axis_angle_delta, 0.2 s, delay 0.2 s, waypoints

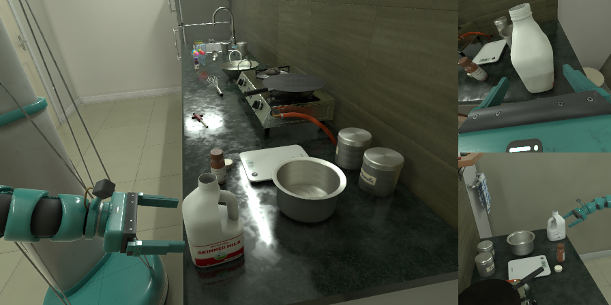R 648 -131 102, 72 59 -37, 64 -77 0, 110. Camera 928 -419 485, -39 76 -52, 91 42 -7

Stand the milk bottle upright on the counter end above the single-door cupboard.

position: 3.6 2.8 -1.9; rotation: -0.05 0.72 -0.70 1.1
